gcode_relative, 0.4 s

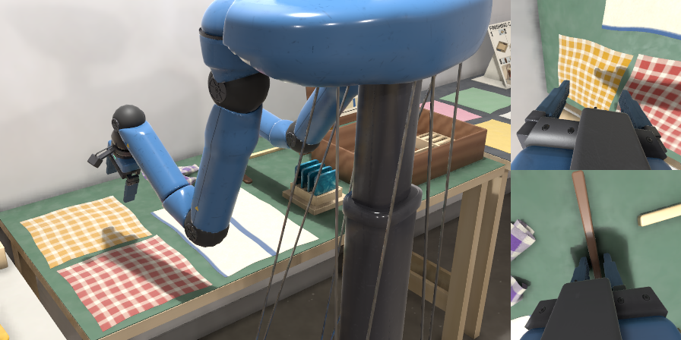R 620 -333 814, 13 -5 -99, -35 -94 0, 30. L 549 171 965, 42 -10 -90, -88 20 -43, 94. Base. Camera -680 1035 1678, 60 -68 -42, -75 -66 -1

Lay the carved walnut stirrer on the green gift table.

T1 G91 G1 X0.1 Y0.4 Z0.0 A0.0 B0.0 C0.0 S22.3
